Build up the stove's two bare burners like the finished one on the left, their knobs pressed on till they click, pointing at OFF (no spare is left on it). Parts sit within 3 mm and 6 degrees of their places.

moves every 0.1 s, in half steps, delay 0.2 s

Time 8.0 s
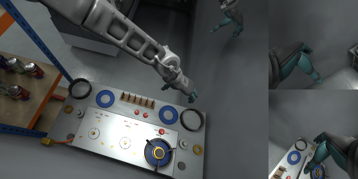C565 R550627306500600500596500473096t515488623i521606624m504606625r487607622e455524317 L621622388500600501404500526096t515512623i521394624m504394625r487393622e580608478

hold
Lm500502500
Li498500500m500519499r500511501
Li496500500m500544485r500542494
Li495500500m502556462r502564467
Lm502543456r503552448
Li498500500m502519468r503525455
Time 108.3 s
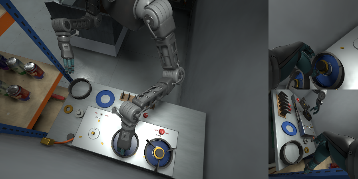C565 R408674368473591469546484413096t515488623i521606624m504606625r487607622e429677477 L495684259510599491528506596056t515489624i523418625m506417625r490460566e562660346

R500466500e500466500 L500468500e502464498
R498454500e498456498 L500454500e500456498
R498450500e496458496 L500450500e498458498
R500454500e498458496 L500454500e498458498
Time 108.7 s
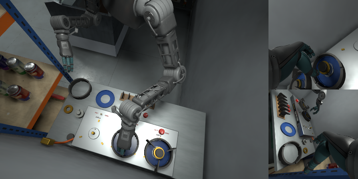C565 R408668368473591469546484413096t515488623i521606624m504606625r487607622e429673477 L495679259510599491528506596056t515489624i523418625m506417625r490460566e562656346

R502458500e500458500 L500458500e500458498
R502460500e500458500 L500460500e500458500
R500464500e502458502 L500464500e500460500
R498474500e506462506 L500476500e500464504
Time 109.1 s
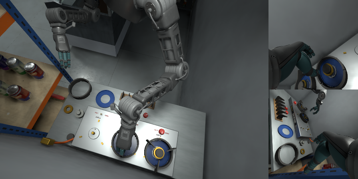C565 R408658368473591469546484413096t515488623i521606624m504606625r487607622e428664476 L495668259510599491528506596056t515489624i523418625m506417625r490460566e562646346

hold
hold
L500500500
hold
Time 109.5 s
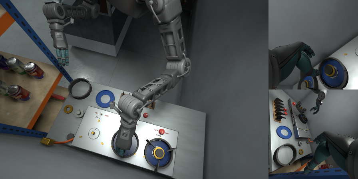C565 R408654368473591469546484413096t515488623i521606624m504606625r487607622e429656477 L495665259510599491528506596056t515489624i523418625m506417625r490460566e562639346

hold
L506502508500494500500t500492500i500508500m500508500
L513508517500488500500t500488500i500512500m500512500
L524518533502478500500t500488500i500512500m500512500
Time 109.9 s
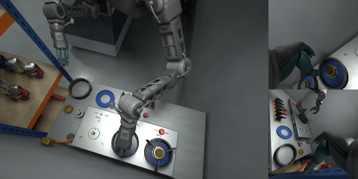C565 R407654368473591469546484413096t515488623i521606624m504606625r487607622e429657477 L495664259510599491527506596056t515489624i523418625m506417625r490460566e562640346

L533528546504468502500t500490500i500511500m500511500
L543534561502458504500t500496500i500505500m500505500
L552538569502450504500t500498500i500504500m500504500
L556542575502446504500i501500500m500501500
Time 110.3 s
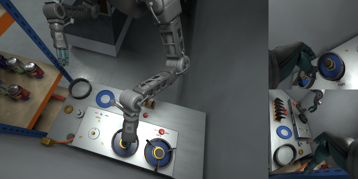C565 R407654368473591469546484413096t515488623i521606624m504606625r487607622e429657477 L501669267510599494508505600028t515475624i523432625m506432626r490460566e563643353

L554542575502446504500t501494498i500504499m500504498r500500499
L554542575502446504500t500497500i500501500m500501500r500499500e498516576
L556542575502446504500t501493499i499504499m500504499r500500499e498510576
L556542575502448502500t501488497i499506498m499506498r500500497e493508580
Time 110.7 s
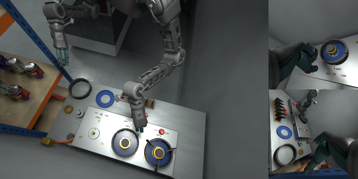C565 R407654368473591469546484413096t515488623i521606624m504606625r487607622e429657477 L512677284508600499468503595021t515472624i524436625m506435625r490460566e563649370

L554542575502448504500t500501500i500499500m500499500r500500501e491504578
L554542575500446504500t499505501r500500501e510494563
L556542575500446504500e527484550
L556542575498448502500m500498501e538476538
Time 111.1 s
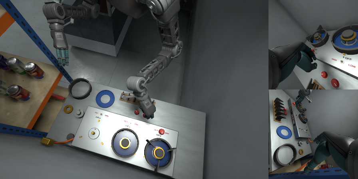C565 R407654368473591469546484413096t515488623i521606624m504606625r487607622e429657477 L524687300504600502433501575013t516466623i523438624m506438624r490460565e562650388

L552542573498448504500e532476538
L546542565498454504500e526480532
L539542552500462502500e527480520
L526538536500474502500e524484505
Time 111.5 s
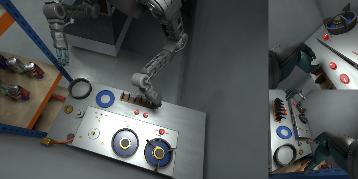C565 R407654368473591469546484413096t515488623i521606624m504606625r487607622e429657477 L536696316500600501410500543022t515472624i524435625m506434625r490460566e569646398

L517532521500484500500e510492505
L507524510500492500500e500498504
R500500500 L500514504
L498506500
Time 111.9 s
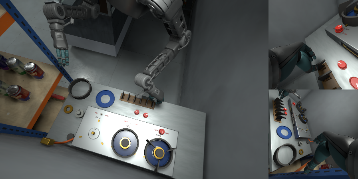C565 R408654368473591469546484413096t515488623i521606624m504606625r487607622e429657477 L541704324500600501404500527022t515472624i524435625m506434625r490460566e573643401

hold
hold
hold
L500508498t500496501i500503501m500505500
L500518498
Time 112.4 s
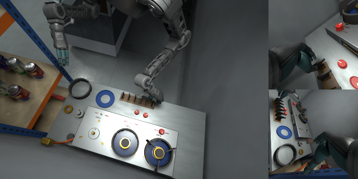C565 R408654368473591469546484413096t515488623i521606624m504606625r487607622e429657477 L541705324500600501404499527022t515472624i524435625m506434625r490460566e573643401

L500528498t500495500i500504500m500505500
L500534498t500494500i500507500m500505500
L500530500t500494500m500505500
L500522500t500495500i500506500m500505500
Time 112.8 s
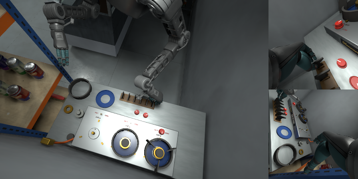C565 R408654368473591469546484413096t515488623i521606624m504606625r487607622e429657477 L541709323500600501404499526013t515468625i524439626m506440625r490460566e572643401

Lt500494500i500507500m500506500
L500504498t500494500m500506500
Lt501491497i499505498m500503498
Lt503475489i497511494m499509494r500500498
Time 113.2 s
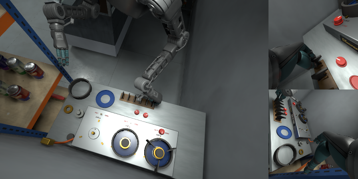C565 R408654368473591469546484413096t515488623i521606624m504606625r487607622e429657477 L541713323500600501404499527002t515463625i524445627m506445626r490460566e570644401

Lt506462478i495517490m498515489r500500497
Lt506460476i495520489m498519488
Lt506461477i493521490m498520488r500500497
Lm496519489r500500497
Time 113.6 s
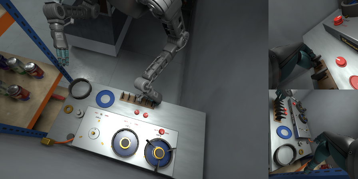C565 R408654368473591469546484413096t515488623i521606624m504606625r487607622e429657477 L541714323500600501404499527000t516460624i527447625m508446625r490460564e570644401

hold
Lr500500497
L500498500
L500492500
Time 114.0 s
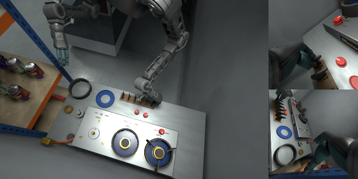C565 R408654368473591469546484413096t515488623i521606624m504606625r487607622e429657477 L541714323500600501404499527000t515460624i525447626m507446625r490460560e570644401

L500484500r500499498
L498474500500502498500
L496462496e512494493
L491452483500508500500t507461477i493521489r500499499
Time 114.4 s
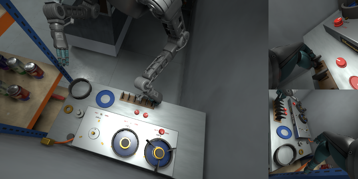C565 R408654368473591469546484413096t515488623i521606624m504606625r487607622e429657477 L541711323500600500404500527000t515460624i525447626m507446625r490459558e571644401

L486450467500516500500
L475454448500526500500
L466458432498532498500r500499499
L461460420498538498500e510500424
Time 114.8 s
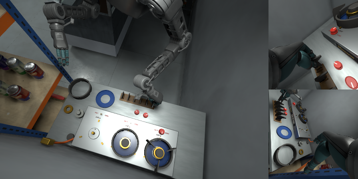C565 R408654368473591469546484413096t515488623i521606624m504606625r487607622e429657477 L539701318500600500406500535000t515460624i525447625m507446625r490458557e573643397

L459462415498542498500e511496420
L459462413498544500500e507492422
L457464413500544500500e504488424
L457464413498542500500e500486424
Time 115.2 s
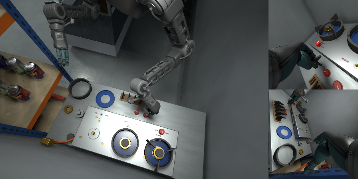C565 R408654368473591469546484413096t515488623i521606624m504606625r487607622e429657477 L530693301502600499421502561000t515460624i525447625m507446625r490457556e575643382

L457464413498542500500e498482428
L457464415498542500500e498480432
L459466415498542500500e496478434
L464474424498538500500e495480444
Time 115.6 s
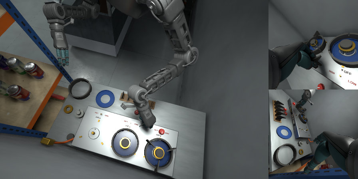C565 R408654368473591469546484413096t515488623i521606624m504606625r487607622e429657477 L521685282502600498444503583000t515460624i525447625m507446625r490457556e575640366

L470486438498530500500e495482456
L478500459498522500500
L488508473498514502500
L495512488
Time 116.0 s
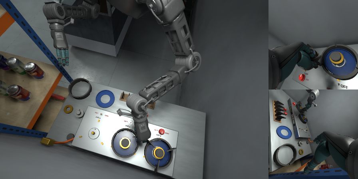C565 R408654368473591469546484413096t515488623i521606624m504606625r487607622e429657477 L514681266502600497467504594000t515460624i525447625m507446625r490457556e574636353

L498512496t508461477i493522489
L500508500
hold
hold
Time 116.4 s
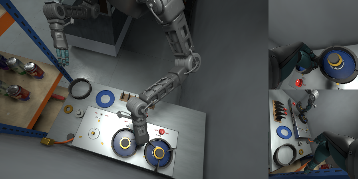C565 R408654368473591469546484413096t515488623i521606624m504606625r487607622e429657477 L512684264501600496471504596000t515460624i524447626m507446625r490457556e573636351

hold
hold
Le483522517
Le462544536
Le451550543
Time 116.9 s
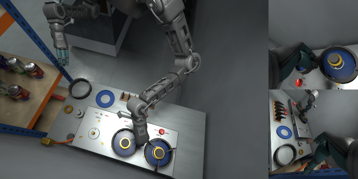C565 R408654368473591469546484413096t515488623i521606624m504606625r487607622e429657477 L512684264501600496471504596000t515460624i524447626m507446625r490457556e573636351

Le448546541
Le444544541
L502500500e438540538
Le436536536
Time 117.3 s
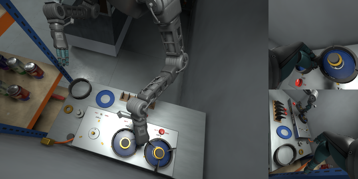C565 R408654368473591469546484413096t515488623i521606624m504606625r487607622e429657477 L512684264501600496471504596000t515460624i524447626m507446625r490457556e564645360

Le432530534
Le428526532
L500500500e426520530
L500502500500500498500e441514523
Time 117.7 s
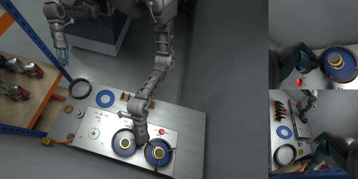C565 R408654368473591469546484413096t515488623i521606624m504606625r487607622e429657477 L512684264501600496471504596000t515460624i524447626m507446625r490457556e550653368

L500500500e469506512
hold
hold
hold
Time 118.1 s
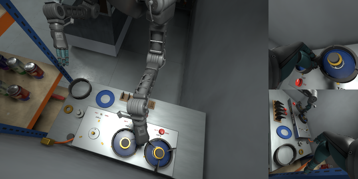C565 R407654368473591469546484413096t515488623i521606624m504606625r487607622e429657477 L512684264501600496471504596000t515460624i524447626m507446625r490457556e538656372

L500500500
L500502500
L498506500e510500499
L498508500e518498495
L500510498e520496495
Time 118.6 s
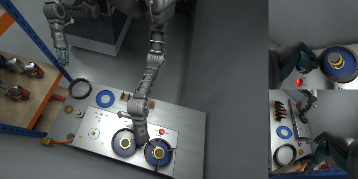C565 R408654368473591469546484413096t515488623i521606624m504606625r487607622e429657477 L512684264501600496471504596000t515460624i524447626m507446625r490457556e538656372

L498510498e520496495
L498510500e520496495
L500510500e520496497
L500510500e520496495
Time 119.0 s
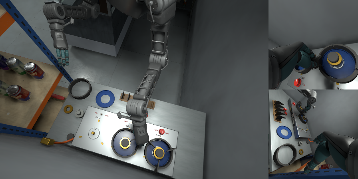C565 R408654368473591469546484413096t515488623i521606624m504606625r487607622e429657477 L512686264501600496471504596000t515460624i524447626m507446625r490457556e542656371

L500510500e516496497
L500510500e508498500
L500508500e502500502
L500506500t509461477i494523487m498519489e500500502
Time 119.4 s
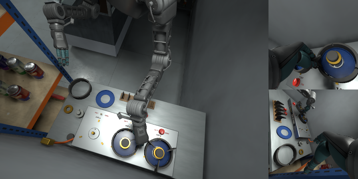C565 R408654368473591469546484413096t515488623i521606624m504606625r487607622e429657477 L512689264501600496471504596000t515460624i524447626m507446625r490457556e546655370

L500504500e500500502
L500504500e500500502
L500506500e500500502
L500508500e500500502
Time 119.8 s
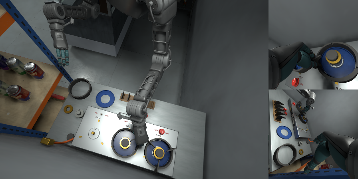C565 R408654368473591469546484413096t515488623i521606624m504606625r487607622e429657477 L512690264501600496471504596000t515460624i524447625m506446625r490457556e546655370

L500510500e500502502
L500510500e500502502
L498508500e500500502
hold
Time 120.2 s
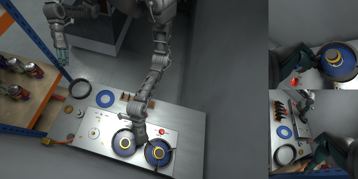C565 R408654368473591469546484413096t515488623i521606624m504606625r487607622e429657477 L512692264501600496471504596000t515460624i524447625m506446625r490457556e546655371

hold
L500500500
hold
Lt505477490i497513494m499511495
Lt500498500i500501500m500501500
Lt500502500i500498500m500498500
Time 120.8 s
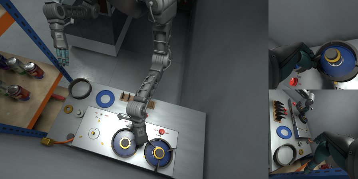C565 R408654368473591469546484413096t515488623i521606624m504606625r487607622e429657477 L512693264501600496471504596000t515460624i524447625m506446625r490457556e546655371

Lt500504500i499496500m500496500
Lt500508499i500490500m500491499r500501502
Lt500508499i499490499r500501505
Lt500505500i499494500m500495500r500501505
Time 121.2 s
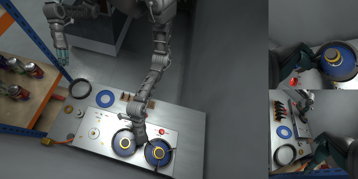C565 R408654368473591469546484413096t515488623i521606624m504606625r487607622e429657477 L512693264501600496471504596005t515464625i524444626m506443625r490457556e546655371

Lr500501505
Lr500501505
Lr500501505
hold
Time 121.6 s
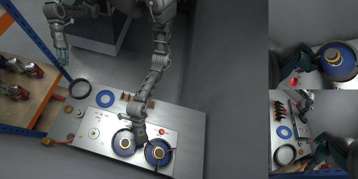C565 R408654368473591469546484413096t515488623i521606624m504606625r487607622e429657477 L512693264501600496471504596019t515470624i523436626m506436625r490459562e546655371

hold
hold
hold
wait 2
L500490500t500502500i500498500m500498500
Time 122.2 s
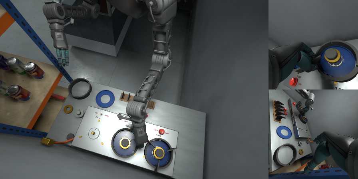C565 R408654368473591469546484413096t515488623i521606624m504606625r487607622e429657477 L512693264501600496471504596019t515470624i523436626m506436625r490459566e546655371

L500478500
L500462500
L500450502
L502446508500508502500
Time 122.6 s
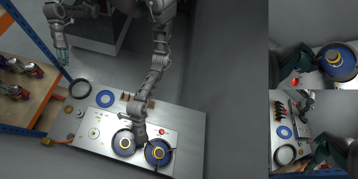C565 R408654368473591469546484413096t515488623i521606624m504606625r487607622e429657477 L512690264501600496471504596022t515472624i523435626m506435625r490459566e546655371

L505452518500518504500
L512472533500532504500
L516494543500544506500
L519512553500554508500
